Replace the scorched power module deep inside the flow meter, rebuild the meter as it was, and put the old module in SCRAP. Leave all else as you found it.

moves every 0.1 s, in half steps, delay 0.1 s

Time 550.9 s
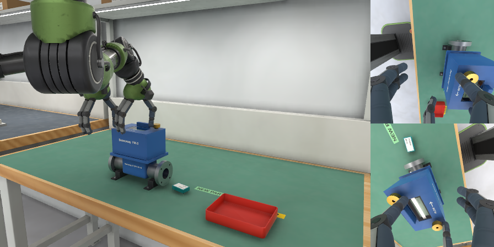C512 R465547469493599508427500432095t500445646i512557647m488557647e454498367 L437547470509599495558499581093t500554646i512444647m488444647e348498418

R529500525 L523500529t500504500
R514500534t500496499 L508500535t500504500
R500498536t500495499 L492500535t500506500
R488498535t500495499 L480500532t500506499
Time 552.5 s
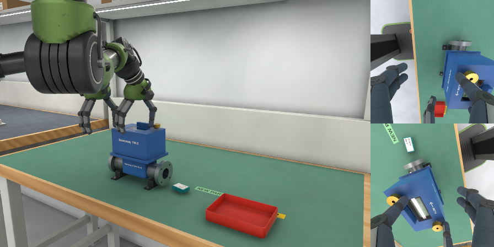C512 R466547469493599508427500432094t500445646i512557647m488557647e454498367 L437547471508599495558499581092t500553646i512444647m488444647e348498417

R529500525t500495499 L525500527t500506500
R516500534t500495499 L510500535t500506500
R500498536t500494499 L494500536t500507499
R490498533t500495499 L482500532t500506499
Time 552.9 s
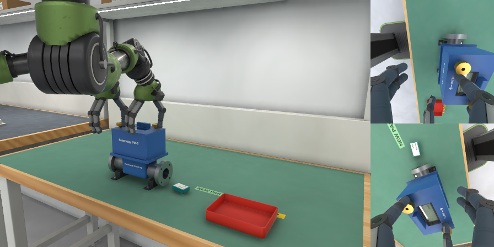C512 R471547471493599508426500433095t500444646i512557647m488557647e454498370 L442547474508599494559500581093t500554646i512444647m488444647e352498420

R485496524 L480500520t500504499
hold
Rt500502500 Lt500499500
Rt500503501 Lt500498500
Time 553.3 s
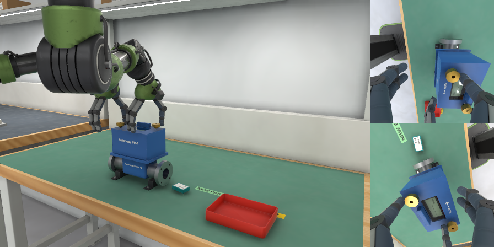C512 R470547477493599508426500432102t500438645i512557647m488557647e455498374 L440547479508599494559500581101t500562645i512444647m488444647e353498420

Rt500504501 Lt500496500
Rt500505501 Lt500495500
Rt500506501 Lt500494501
Rt500507501 Lt500494501
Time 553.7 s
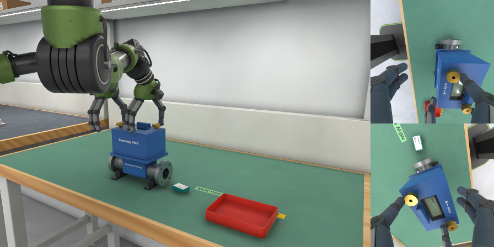C512 R470547476493599508426500432102t500438645i512557647m488557647e455498374 L440547478508599494559500581101t500562644i512444647m488444647e353498420

Rt500507501 Lt500494501
Rt500507501 Lt500493501
Rt500508501 Lt500495501i500502500m500502500
R490498501 L497500506t500497501i500510500m500510500
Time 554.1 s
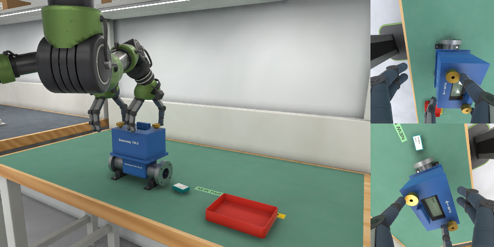C512 R470547477493599508427500432100t500439645i512557647m488557647e455498374 L440547479508599494559500581100t500560645i512444647m488444647e353498420

R481498508t500509502 L496500516i500511500m500511500
R467490508 L503498527i500511500m500511500
R457482503t500509502 L513498530i500511500m500511500
R457482487t500510501 L521496529i500512500m500512500
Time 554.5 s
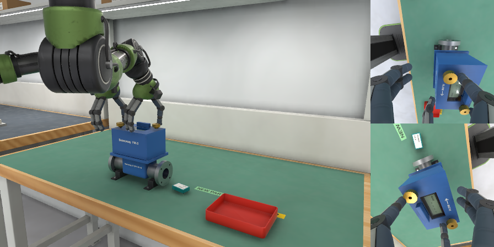C512 R468546478493599508426500432100t500440645i512557647m488557647e455498375 L440547481508599494559500581087t500558645i512454647m488454647e354498421

R465488470 L524498523i500512500m500512500
R485502458t500501500 L522498517i500512500m500512500
R503514454t500495499 L521498512i500508500m500508500
R520516462t500494499 L515498508t500493500i500502499m500502499
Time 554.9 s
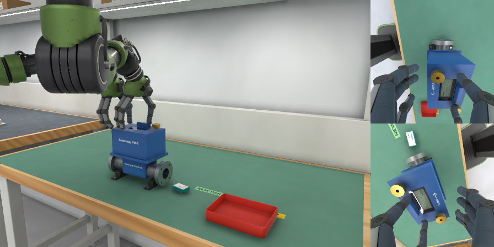C512 R462544474493599508426500432091t500449646i512557647m488557647e455498372 L444547485508599494559500581073t500558645i512467647m488467647e359498424

R533510474 L509498505t500498500i500502500m500502500
R539504492 L504500502t500491500i500505500m500505500
R540500506t500496500 Lt500488500i500505500m500505500
R530500521 Lt500488500
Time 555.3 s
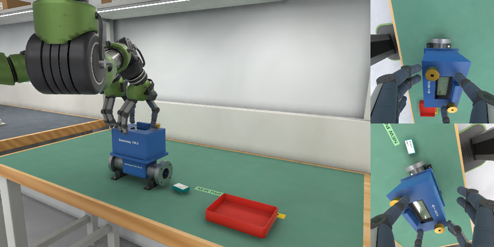C512 R466547469493599508427500432092t500447646i512557647m488557647e454498367 L446547487508599494559500581064t500553646i512472647m488472647e361498426

R520500533t500492499 Lt500488500
R506498537t500492499 Lt500488500
R494496538t500491499 Lt500488500
R478496536t500494499 Lt500488500
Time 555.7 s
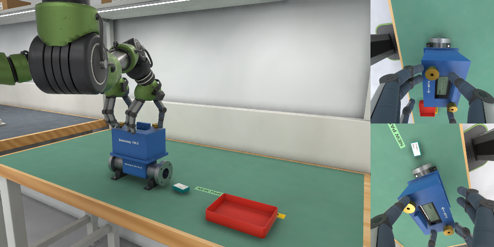C512 R471547472493599508426500433096t500444646i512557647m488557647e454498371 L447547487508600494559500581046t500538646i512475647m488475647e361498426

R471496527 Lt500496499i500504499m500504499
R464490516t500501500 Lt500498500i500501500m500501500
R459480503t500502500 Lt500497500i500502500m500502500
R461480486t500503501 Lt500491498i500505499m500505499
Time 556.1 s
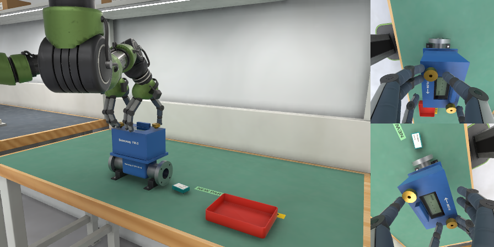C512 R466546478493599508426500432102t500437645i512557647m488557647e455498376 L446547487508599494559500581035t500529645i512477646m488477646e361498426

R469488470t500504501 Lt500499500i500499500m500499500
R487504458 Lt500500501
R503516456 Lt500502501i500496501m500496501
R521518460t500502500
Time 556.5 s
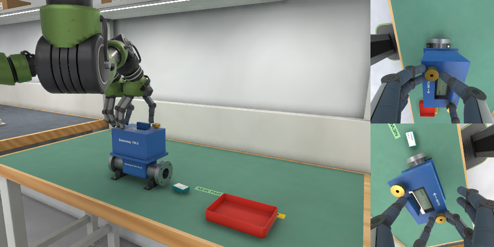C512 R462544474493599509427501432099t500441645i512557647m488557647e455498370 L446547487508599494559500581031t500526646i512477646m488477646e361498426

R538516468
R546508487
R543502507
R534500522t500494499
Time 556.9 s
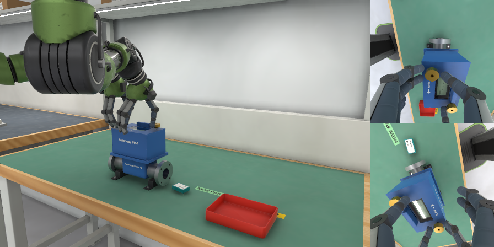C512 R467546469493599508427500432092t500448646i512557647m488557647e454498367 L446547487508599494559500581033t500525645i512476647m488476647e361498426

R520500533t500492499
R506500537t500492499
R492498537t500491499
R480496534
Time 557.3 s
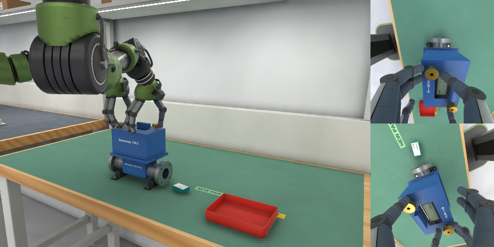C512 R471547473493599508426500433099t500441645i512557647m488557647e455498372 L447547487508600494559500581033t500525645i512476647m488476647e361498426

R473496527
R464488516t500502500
R459482505t500503501
R461482488t500504501
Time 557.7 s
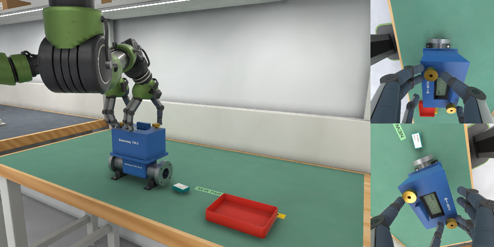C512 R466546478493599508426500432102t500437645i512557647m488557647e455498376 L446547487508599494559500581033t500525645i512476647m488476647e361498426

R471488471t500504501
R487502458
R503514454
R521518460
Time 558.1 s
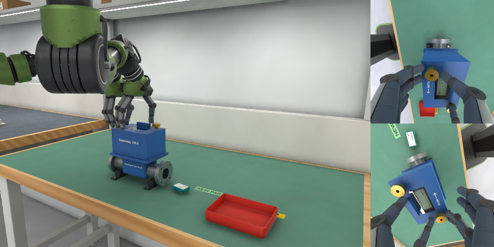C512 R462544474493599509427501432098t500441646i512557647m488557647e455498370 L446547487508599494559500581033t500525645i512476647m488476647e361498426

R536516468
R541506491
R542500507
R532500522t500496499
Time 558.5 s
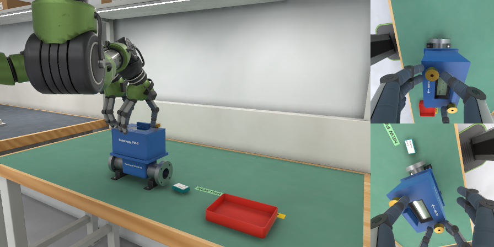C512 R467546469493599508426500432094t500446646i512557647m488557647e454498367 L446547487508599494559500581033t500525645i512476647m488476647e361498426

R518498532t500496499
R504498535t500496499
R490496533t500497499
R487498523
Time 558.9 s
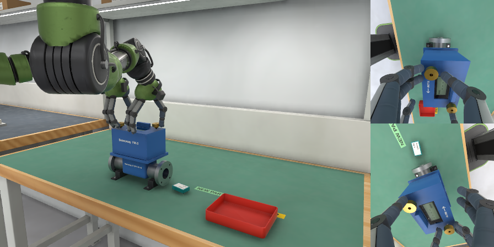C512 R471547473493599508426500433099t500440645i512557647m488557647e454498371 L447547487508599494559500581033t500525645i512476647m488476647e361498426

hold
R496498502t500503501
hold
Rt500504501
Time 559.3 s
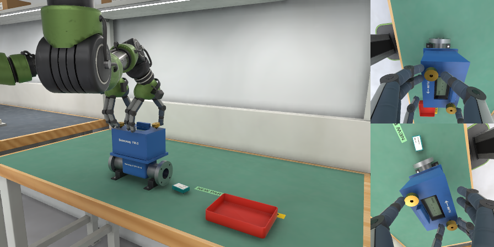C512 R470546476493599508426500432101t500439644i512557647m488557647e455498374 L446547487508599494559500581033t500525645i512476647m488476647e361498426

Rt500505501
Rt500506501
R498500504t500502501i500493500m500493500 Lt500495500i500505500m500505500
R500498514i500488500m500488500
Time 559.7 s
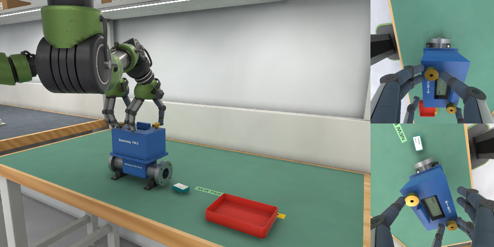C512 R470546476493599508426500432100t500440645i512557647m488557647e455498374 L446547487508599494559500581033t500525645i512476647m488476647e361498426

R505498523i500488500m500488500 Lt500495500i500505500m500505500
R517498526i500488500m500488500 Lt500495500i500505500m500505500
R525498525i500488500m500488500 Lt500495500i500505500m500505500
R530498519i500488500m500488500 Lt500501500i500505500m500505500
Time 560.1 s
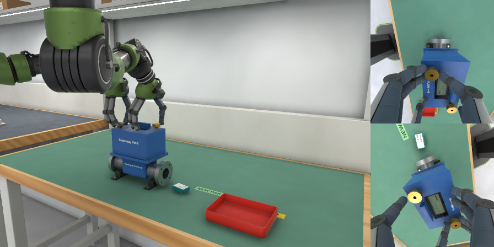C512 R471546480493599508426500432086t500441646i512544647m488544647e455498378 L446547487508599494559500581022t500520646i512481647m488481647e361498426

R527498513t500499500i500488500m500488500 Lt500501500i500501500m500502500
R523498509i500488500m500488500 Lt500493498i500505498m500504498
R517498506t500505500i500499499m500499499 Lt500486495i500508497m500507497
R511498505t500502500i500498500m500498500 Lt500482493i500512495m500510496
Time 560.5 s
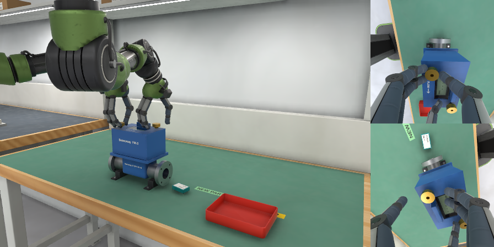C512 R476546483493599508426500432072t500441646i512530647m488530647e456498381 L446547487508599494559500581020t500520646i512483647m488484647e361498426

Rt500509500i500496500m500496500 L498498498500494500500m500510496
R502500500t500511499i500496500m500496500 L498498498500478500500t500485494i500513495m500511496
Rt500511500i500496500m500496500 L498498498500466500500
Rt500512500 L498498498500460500500
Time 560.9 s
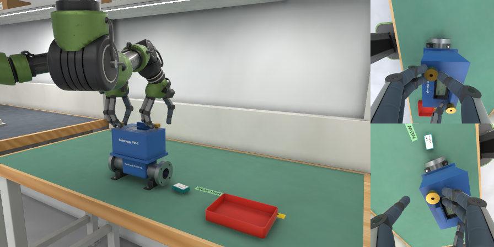C512 R478546484493599508426500432058t500451645i512526647m488526647e456498382 L446547487509599495553500585017t500517645i512483647m488485646e361498426

R498498498t500512500 L498496498500462500500
Rt500512500 L498494498500468500500
Rt500512500 L498484498500476500500
L498468498
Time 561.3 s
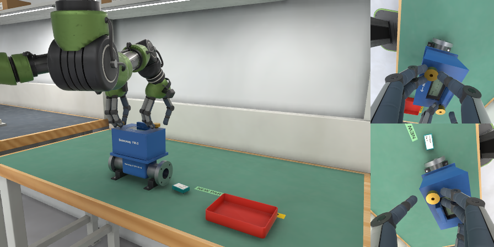C512 R478546484493599508426500432044t500463646i512524646m488524646e456498382 L446546487510599496535500594017t500517645i512483647m488485646e362498426

Rt500505499i500495499m500495499 L486452498
Rt500503500i500500501m500500501 L460450497500502500500
Rt500504500i500498500m500498500 L430466496500506500500
Rt500509498i500495499m500495499 L404496497500508500500
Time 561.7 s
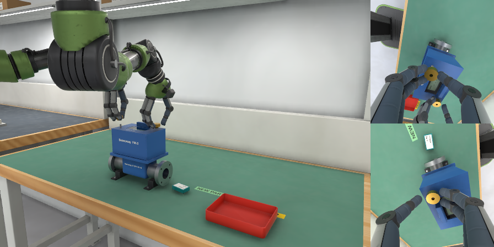C512 R478546484493599508426500432034t500471645i512522646m488522646e456498382 L444540487510599497530500595017t500517645i512482647m488485646e361498425

Rt500502500i500501500m500501500 L396532496500508500500
Ri500503500m500503500 L406568497
L426596498502504500500
L444612498502504500500
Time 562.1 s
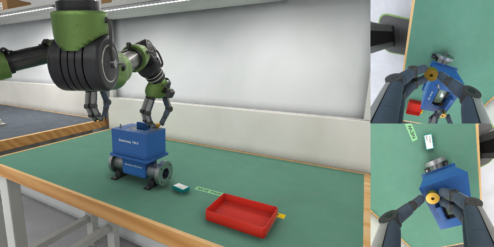C512 R478546484493599508426500432030t500476645i512522646m488522646e456498382 L427543487510599496534500594017t500517645i512482647m488485646e350498417

L454620497
L460622497500504500500
L460620497
L462616498
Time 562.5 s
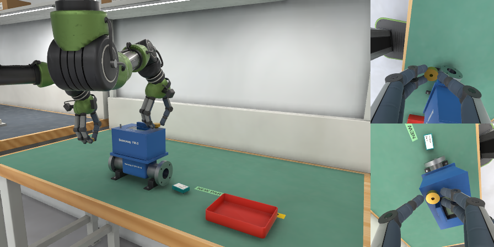C512 R478546484493599508426500432033t500475645i512525646m488525646e456498382 L418564487510599496536500593017t500517645i512482647m488485646e346497412

L464606496502502500500
L470586497
L480558498
L490530499
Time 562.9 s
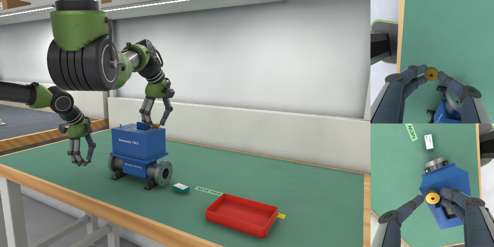C512 R478546484493599508426500432033t500475645i512525646m488525646e456498382 L412585486510599496537500593016t500517645i512482647m488485646e347497412

hold
hold
L498498498t500486495i500514494
hold
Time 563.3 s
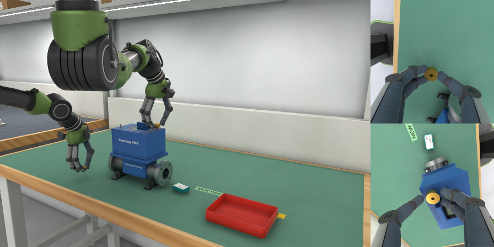C512 R478546484493599508426500432033t500475645i512525646m488525646e456498382 L411587487510599497537499593017t500517645i512483647m488485646e347497412

Rt500505500i500495500m500495500 L500506498498500502500
L502524500495500506500
Rt500505500i500495500m500495500 L502538500493502507500
Rt500505500i500495500m500495500 L502540500
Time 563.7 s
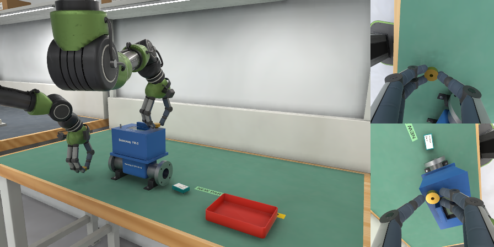C512 R478546484493599508426500432027t500478645i512522647m488522647e456498382 L411589486509600496537501593017t500517645i512483646m488485646e348497413

Rt500505500i500495500m500495500 L500530500
Rt500500501i500498500m500495500
Rt500501500m500499500
Rt500507497i500495498m500497498
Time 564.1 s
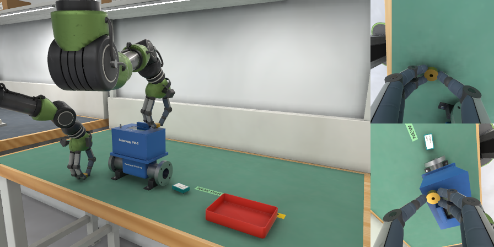C512 R478546484493599508426500432020t500480646i512519647m488517647e456498382 L411594487506600493538504592016t500517645i512482646m488485646e351498417

Rt500513495i500491497m500493497
Rt500516493i500488496m500490496
R500498498500492500500
R500498498500478500500i500488496m500490497
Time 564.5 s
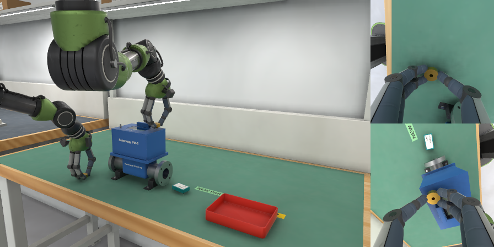C512 R478546484493599508427500432017t500483645i512518647m488516646e456498382 L411594487506600493538504592016t500517645i512482646m488485646e351498417

R498498498500466500500t500513495
R498498498500460500500i500487495m500489496
R500496498502462500500
R500494498502468500500
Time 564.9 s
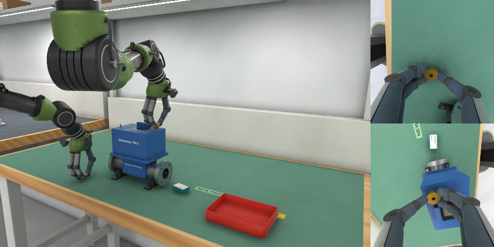C512 R478546484492599506439500421017t500483644i512518647m488516646e456498382 L411594487506600493538504592016t500517645i512482646m488485646e351498417

R500484498500476500500
R500464496
R512450485500500500500
R534452464500512500500
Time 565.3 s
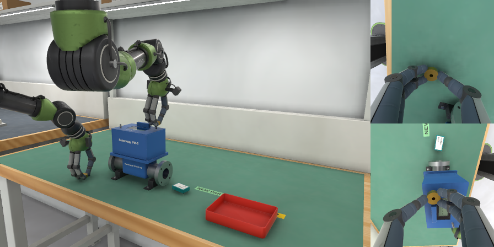C512 R478544484491599505452500412017t500483644i512518646m488516646e456498381 L411594487506600494538504592016t500517645i512483646m488485646e351498417

R557474440500520500500
R575510424500526500500
R577548422500526500500
R573578426500526500500
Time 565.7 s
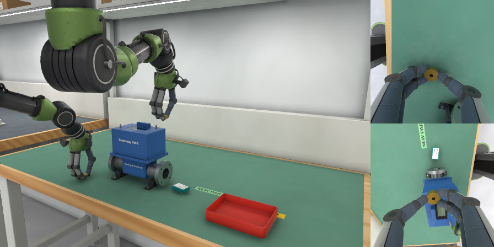C512 R488540474491599507442500418017t500483644i512518646m488516646e454498374 L411594487506600494538504592016t500517645i512483646m488485646e351498417

R564598435500522498500
R557606440500520498500
R555610444500520498500
R553612444500520498500
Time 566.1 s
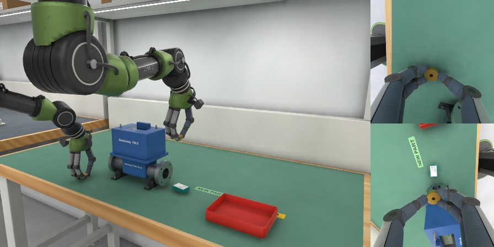C512 R498554464492599508433500426017t500483644i512518646m488516646e452498369 L411594487506600494538504592016t500517645i512483646m488485646e351498417

R552612446500518498500
R552610448500518498500
R548600453500516500500
R537582462500514500500
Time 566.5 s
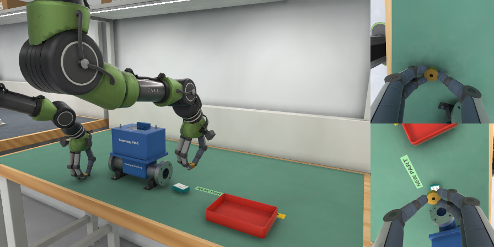C512 R508575454493599509425500434017t500483644i512518646m488516646e451498369 L411594487506600494538504592016t500517645i512483646m488485646e351498417

R523558472
R510530485500504498500
hold
hold
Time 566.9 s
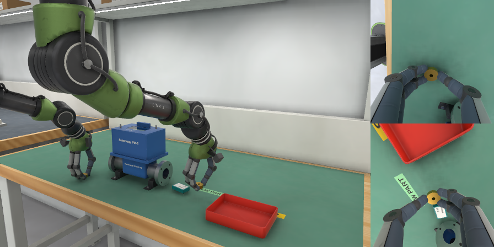C512 R513587449493599509421500439017t500483644i512518646m488516646e452498372 L411594487506600494538504592016t500517645i512483646m488485646e351498417

R498498500
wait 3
R500498500
hold
R500498500
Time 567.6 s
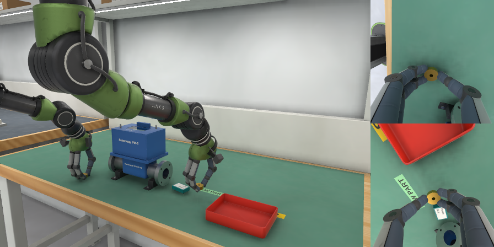C512 R513587449494599509421500439017t500483644i512518646m488516646e452498372 L411594487506600494538504592016t500517645i512483646m488485646e351498417

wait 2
R500516502494500501500 Lt500493498i500508498m500506498
R500532502487500505500 L500500498t500499500i500501500m500501500
R500540502 Lt500501500i500499500m500499500
R500536500 L500498498t500503500i500497500m500498500
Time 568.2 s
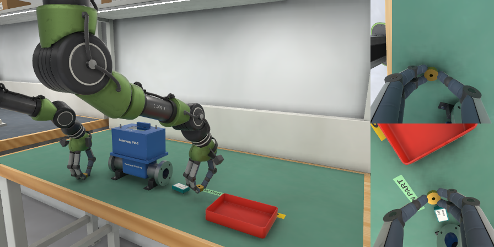C512 R513589450493600506421498439017t500483644i512518646m488516646e454498374 L411594487506600494538504592018t500518645i512482647m488484646e351498417

R498524498 L500492498t500504500i500497500m500497500
L498482498t500508500i500493500m500492500
L498460500t500516500i500486500m500483500
L500438502t500516500i500485500m500483500
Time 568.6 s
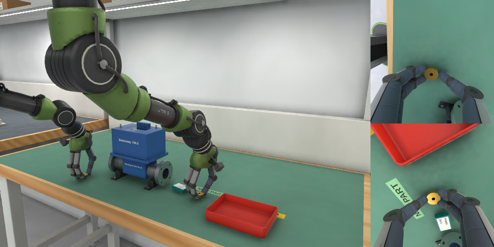C512 R514594450491600504421495439017t500483644i512518646m488516646e457498377 L412593487506600493538504592026t500522645i512478647m488480647e350498416

R498500498t500512496i500487495 L509412509502500502500
L517394514504500502500
L526380523504500504500
L527376525504500504500
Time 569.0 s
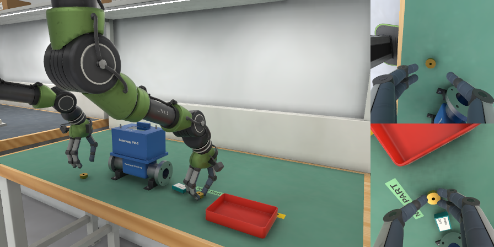C512 R513594450491600504421495439017t500483645i512518646m488516646e457498377 L413577488505600495538503592057t500538645i512464647m488464647e348497414

L531374530506500505500
L529374527506500505500
L529376527506500505500
L527380525504500504500
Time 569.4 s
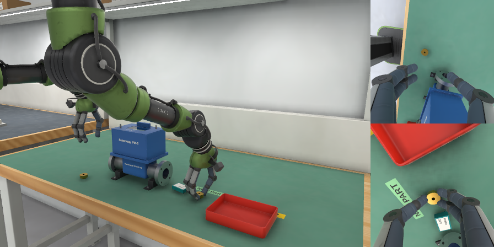C512 R513594450491600503421495439017t500483645i512518646m488516646e457498377 L418555494503600498538501593057t500538645i512463647m488463647e351498417

L524400523504500504500
L516422518
L509456509
L504478502
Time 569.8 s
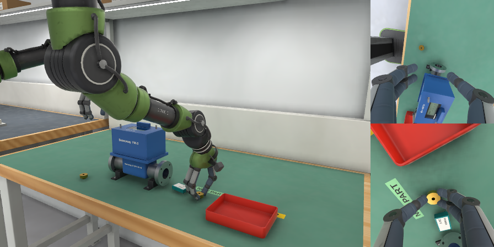C512 R513594450491600504421495439017t500483645i512518646m488516646e457498377 L422538498500600500538500593057t500538645i512463647m488463647e355498422

hold
hold
L498500500
Rt500509497i500490497m500492498
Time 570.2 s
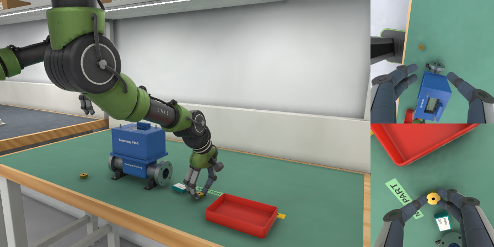C512 R513594450491600504421495439017t500483645i512518646m488516646e457498377 L423537498500600500538500593057t500538645i512463647m488463647e356498422

Rt500503499i500497499m500497499
Rt500499500i500501500m500501500
R500498498t500498500i500502500m500502500
Rt500497500i500503500m500503500
R498490498t500496500i500504500m500504500
R498480500t500488500i500512500m500513500
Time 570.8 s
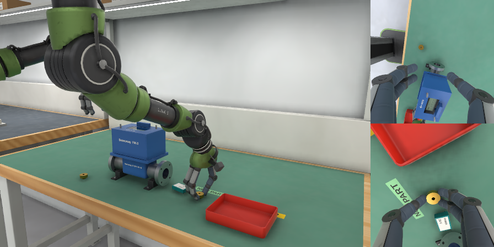C512 R514594450491600504421495439022t500480645i512520647m488518646e457498377 L423537498500600500538500593057t500538645i512463647m488463647e356498422

R496460500t500480500i500519500m500520500
R494438503t500475500i500525500m500526500
R478414514500496500500t500473500i500527500m500528500
R461398524500492498500t500472500i500528500m500528500
